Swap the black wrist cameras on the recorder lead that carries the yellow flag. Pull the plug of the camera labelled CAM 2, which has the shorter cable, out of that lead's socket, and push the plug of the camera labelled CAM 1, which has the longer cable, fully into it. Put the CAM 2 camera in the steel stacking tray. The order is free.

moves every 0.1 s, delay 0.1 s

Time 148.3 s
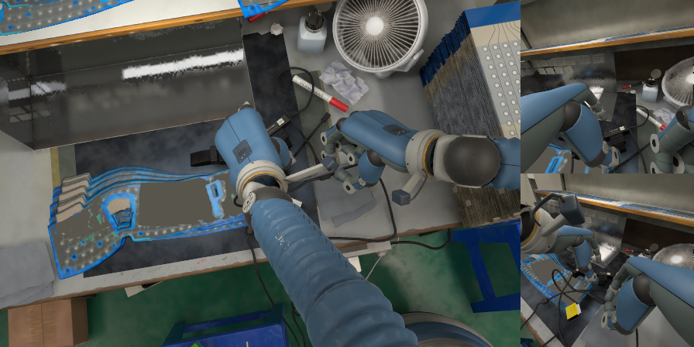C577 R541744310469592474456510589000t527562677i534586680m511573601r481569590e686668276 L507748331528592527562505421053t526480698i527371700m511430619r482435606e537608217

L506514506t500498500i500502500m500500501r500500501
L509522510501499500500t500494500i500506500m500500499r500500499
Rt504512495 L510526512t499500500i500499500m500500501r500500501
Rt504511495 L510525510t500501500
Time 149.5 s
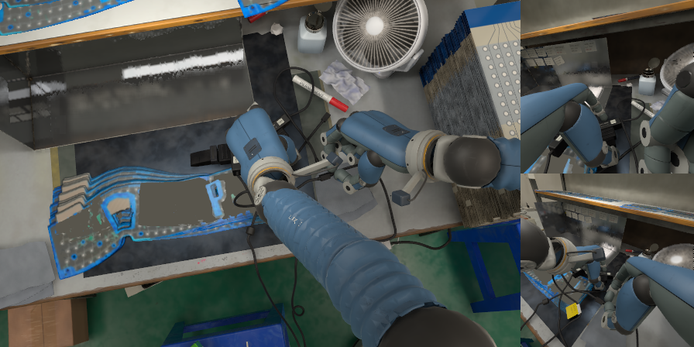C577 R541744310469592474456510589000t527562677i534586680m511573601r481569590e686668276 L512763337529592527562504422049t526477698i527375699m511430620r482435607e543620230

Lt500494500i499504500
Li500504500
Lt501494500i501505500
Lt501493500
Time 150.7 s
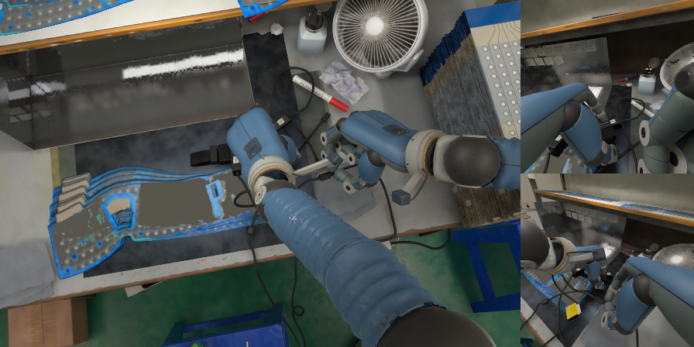C577 R541744310469592474456510589000t527562677i534586680m511573601r481569590e686668276 L512763337529592527562504422041t527474698i527382699m511431612r482435599e543620230

Lm500500495r500499496
Lt501478497i502517497m500500495r500499496
Li502518497m500500495r500499496
hold
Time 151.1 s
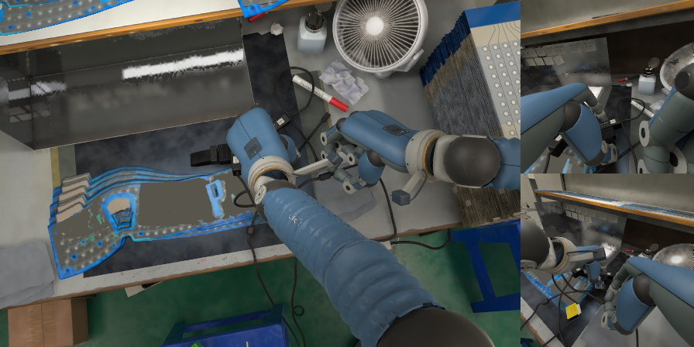C577 R541744310469592474456510589000t527562677i534586680m511573601r481569590e686668276 L512763337529592527562504422041t526473698i527382700m511431607r482434594e543620230

Lm500499497r500498497
L501495500e505506506
L501484502m500498498r500498499
L499470505
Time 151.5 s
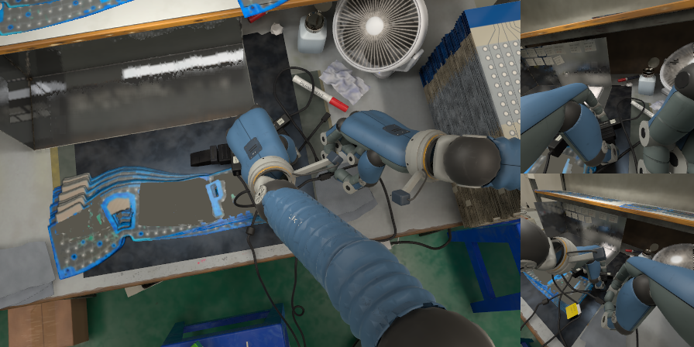C577 R541744310469592474456510589000t527562677i534586680m511573601r481569590e686668276 L512763337529592527562504422041t526473698i527382700m511430602r482432590e543620230

L496457508
L491458509500502501500
L485472511500504500500e443504478
L480487512500505500500e430518480
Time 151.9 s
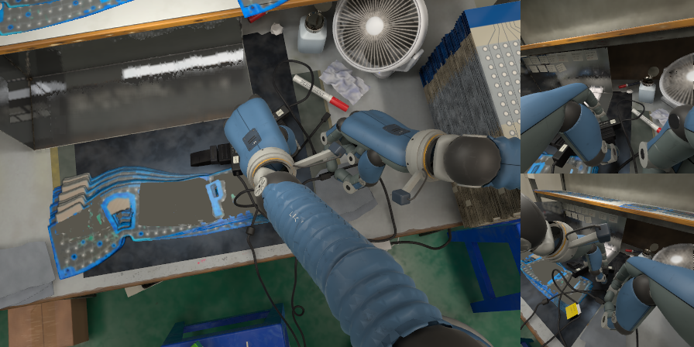C577 R542744310469592474456510589000t527562677i534586680m511573601r481569590e686668276 L510751340528592527562505422042t526473698i527382700m511428601r482431590e536614223

L476495513501505499500e421530480
Rt504512494i502488493 L476497513501505499500e413540475
Rt504511495i502489494 L474496513502505499500e412550473
L473496514502506500500e417560474
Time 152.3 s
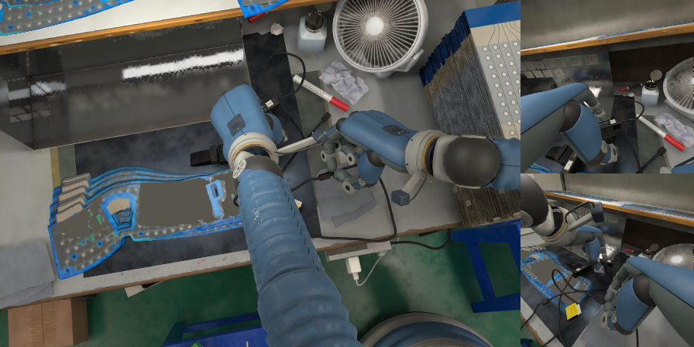C577 R541744310469592475457510589000t527562677i533586680m511573601r481569590e686668276 L504750344529592525558504418042t526473698i527382700m511428601r482431590e518619217

L470498514503506500500e429565479
L469499514503506499500e442566485
Rt504513494i502488493 L465500516503506499500e454568492
R502498499t504511495i502489494 L460501519503507499500e464572500
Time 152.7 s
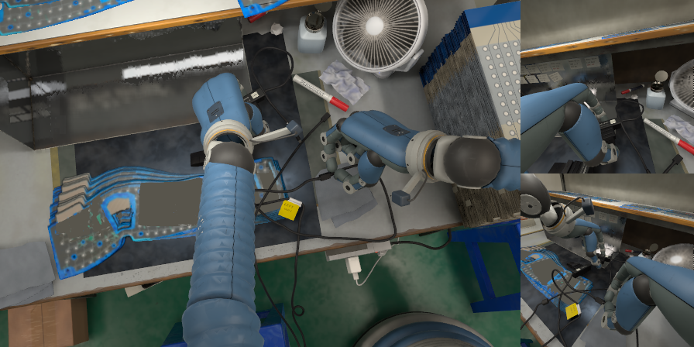C577 R541744310469592475457510590000t527562677i534586680m511573601r481569590e687668276 L495750349530593522552504414042t526473698i527382700m511428601r482431590e495636209

L456502522503508499500e475573508
L457505521503507499500e485571515
Rt504513494i502488493 L461508518503506499500
R501498499t504515493i502486492 L469512514503503500500
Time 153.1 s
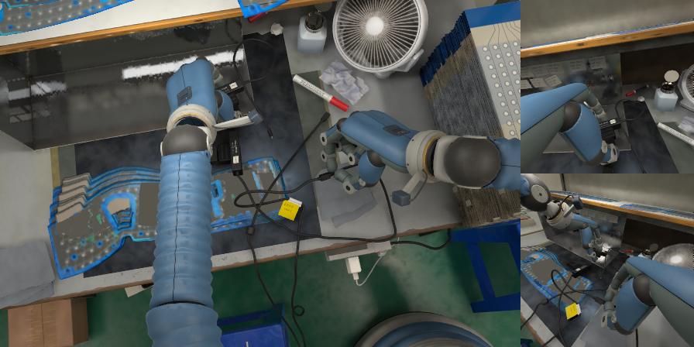C577 R541744310469592475457510590000t527562677i534586680m511573601r481569590e687668276 L481751356533592519543503410042t526473698i527382700m511428601r482431590e485656209

Rt504513494i502488493 L475515511
Rt504515493i502486492 L481517510
Rt504513493i502487492 L484518509
Rt503510495i501490494m500500499r500501500 L486518508
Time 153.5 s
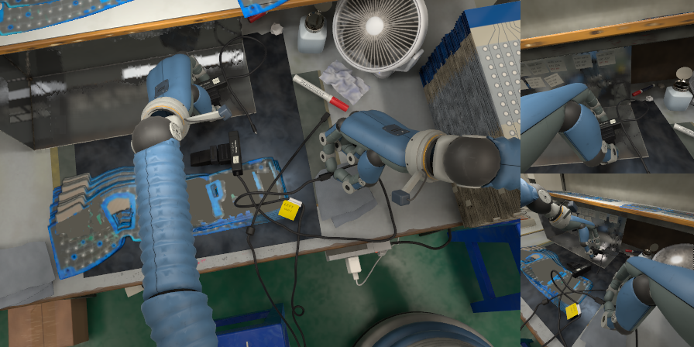C577 R541744310469592475456510589000t527562677i535586680m511573601r481569590e687668276 L471756361535592518540503408042t526473698i527382700m511428601r482431590e486670215

R501499499t503512494i501488493 L489516506
Rt504515493i502486492m500499500 L493510503
Rt505517492i503484491
Rt504513494i502488493m500500499r500500499
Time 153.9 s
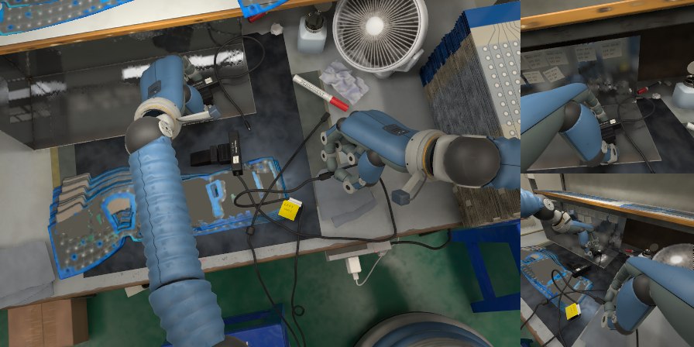C577 R541744310469592474457510589000t527562677i533586680m511572600r481570590e687668276 L467762364535592519540504408042t526473698i527382700m511428601r482431590e489678219

Rt503510495i501490494m500501500
hold
Rm500500501r500500501
L503500498
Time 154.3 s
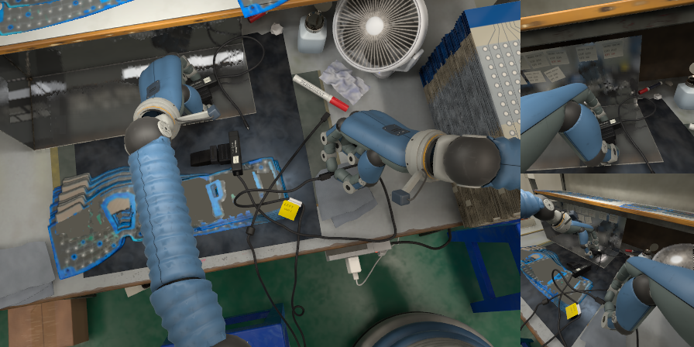C577 R541744310469592474456510589000t527562677i533586680m511573600r481570589e686668276 L466762364535592520541504409042t526473698i527382700m511428601r482431590e489678219

hold
Lt501479497i502517497
R502498499 Lt500490499i501508499
Lt500501500i500499500
Lt500502500i500499500
